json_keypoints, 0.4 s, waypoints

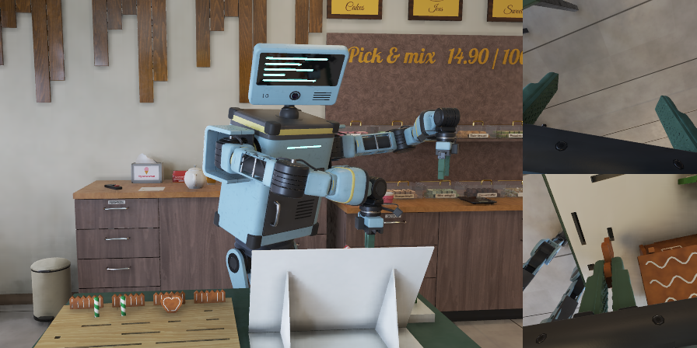R 408 5 935, -1 0 -100, 82 -58 -1, 7. L 415 432 1151, 0 -1 -100, -35 94 0, 110. Base. Camera 1323 -1241 1367, -75 65 -12, 66 76 0
{"right": {"points": [408.9, 5.6, 1055.0, 396.9, 13.0, 935.1, 418.7, -2.4, 935.0]}, "left": {"points": [415.8, 432.5, 1270.8, 392.3, 492.6, 1150.5, 438.1, 370.9, 1151.1]}, "base": [0.0, 0.0, 0.000]}

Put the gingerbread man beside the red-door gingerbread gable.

{"right": {"points": [414.2, 9.7, 1027.6, 402.9, 17.7, 907.6, 425.5, 1.7, 907.6]}, "left": {"points": [415.6, 432.2, 1271.0, 392.1, 492.2, 1150.7, 437.9, 370.5, 1151.3]}, "base": [-0.1, -0.1, 0.000]}
